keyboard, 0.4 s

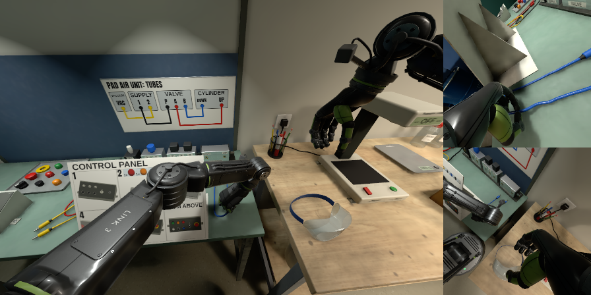R 275 223 305, 0 86 -50, -24 49 84, 45, tips 15 17 124, 21 77 125, 4 77 125, -12 77 122, -27 80 109. L 32 561 337, 6 100 -3, 96 -5 27, 0, tips 18 -35 106, 20 -50 108, 6 -45 63, -10 -43 56, -22 -42 51. Base. Head 0 37. Camera 577, 0 60 80, 100 0 0

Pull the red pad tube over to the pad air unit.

L> d1 r2 w1
